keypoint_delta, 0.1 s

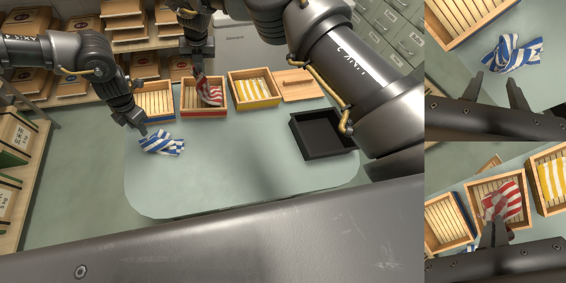R -48 488 580, -1 98 18, 100 0 4, 3. L -252 560 366, 0 100 0, 82 0 -57, 45. Camera 682, 0 87 49, 100 0 0

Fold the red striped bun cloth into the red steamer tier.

R489511499505501500496501500
